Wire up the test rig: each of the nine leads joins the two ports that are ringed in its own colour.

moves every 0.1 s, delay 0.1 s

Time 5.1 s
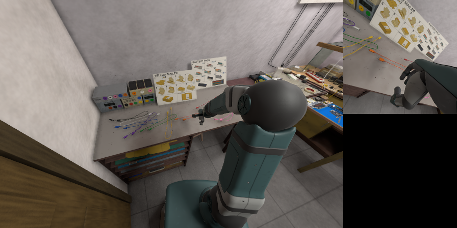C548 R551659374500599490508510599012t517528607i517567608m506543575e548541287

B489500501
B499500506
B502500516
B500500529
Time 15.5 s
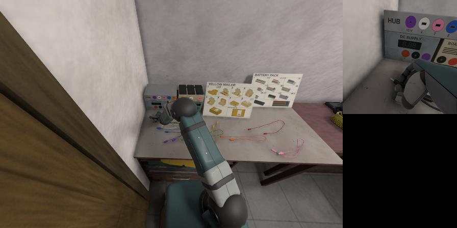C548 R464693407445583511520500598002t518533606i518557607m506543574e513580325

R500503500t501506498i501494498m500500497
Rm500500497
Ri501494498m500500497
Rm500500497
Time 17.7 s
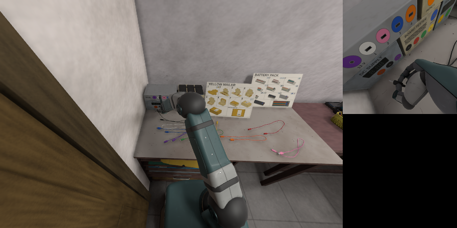C548 R472676416424556534565565539000t517535606i519556609m506545563e518572322

R502509500487530514500
R502515508488529513500
R502517517490526511500
R502516521494517507500
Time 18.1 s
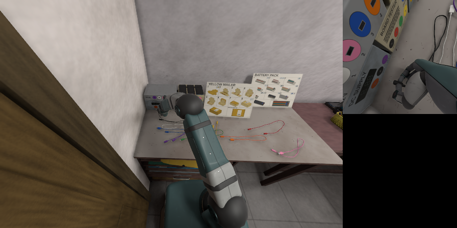C548 R473681419433550555559581499000t517535606i519556609m506545563e517575324

R501510519498509503500
R501504511
R501501504
R501500501500500500500
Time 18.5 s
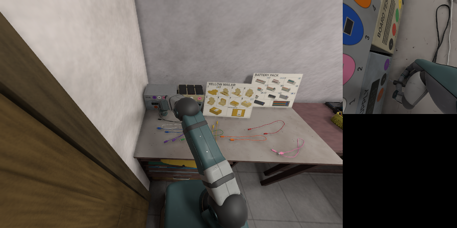C548 R474684425437549561554583489000t517535606i519556609m506545563e516583328

hold
R500500500
R500499500501499500500
R501498502504497499500
R503497504507494499500
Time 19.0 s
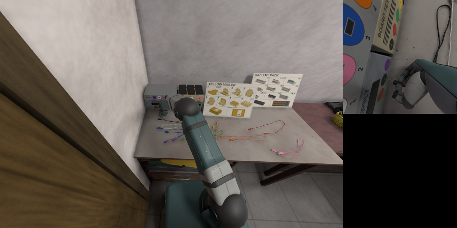C548 R474684425437548561554583491000t517535606i519556609m506545563e516583328

R503497505506494499500
R502498505504496499500t504518490i504482486
R501499505
R501500505501500500500
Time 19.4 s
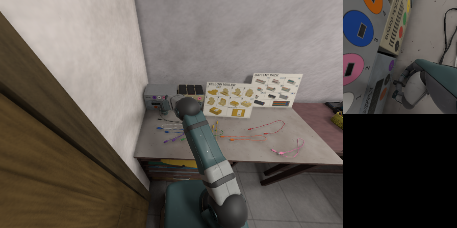C548 R474683427434545560556583500000t518535606i519556608m506545563e517582328

R500500504
R500500504
R500500503
R500501503
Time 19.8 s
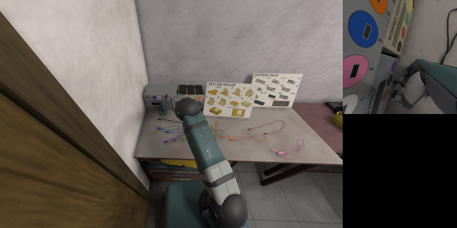C548 R474683429434545560556583501000t519535606i519556608m506545563e517583329

hold
R500500502
hold
R500500501
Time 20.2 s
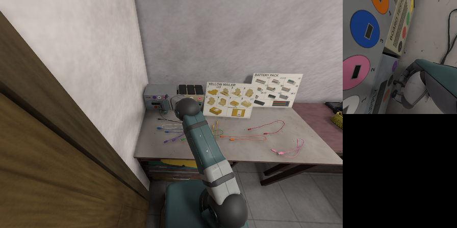C548 R474683430434545560556583501001t519535606i519556608m506545563e517584329

hold
hold
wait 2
R500500497
R500500494
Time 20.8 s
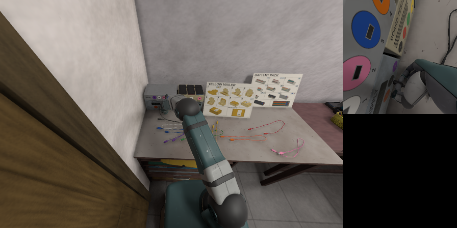C548 R474683430434545560556583501001t519534606i519556608m506545563e517584329

R500501492
R500500492500499500500
hold
hold
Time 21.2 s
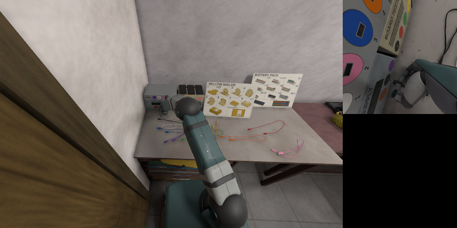C548 R474683427433545560556583501001t520534607i519555608m506545563e517582328

R500500500
hold
R500500500499500500500
R499502500497498498500
R498504501494497496500
R499503503495498497500
